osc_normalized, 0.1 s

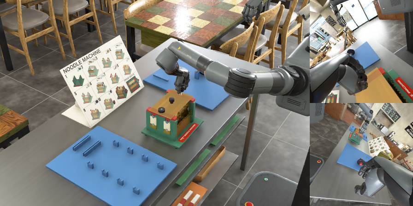R 468 -358 280, 0 -1 -100, 33 94 -1, 31, tips 17 23 123, 26 70 125, 6 70 125, -15 70 121. L 498 317 181, 0 -1 -100, -4 100 -1, 20, tips 17 -27 123, 25 -64 124, 6 -63 124, -14 -58 121. Base. Camera -263 1582 1172, 47 -66 -59, -81 -58 0

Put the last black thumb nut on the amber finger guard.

[0.000, 0.000, 0.000, 0.000, 0.000, 0.000, 0.36, 0.000, 0.000, 0.000, 0.000, 0.000, 0.000, 0.000, 0.000, 0.000, 0.000, 0.000, 0.000, 0.000, 0.000, -0.004, 0.000, 0.000, 0.000, 0.89, 0.000, 0.000, 0.000, 0.000, 0.000, 0.000, 0.000, 0.000, 0.000, 0.000, 0.000, 0.000, 0.000, 0.000, 0.000]
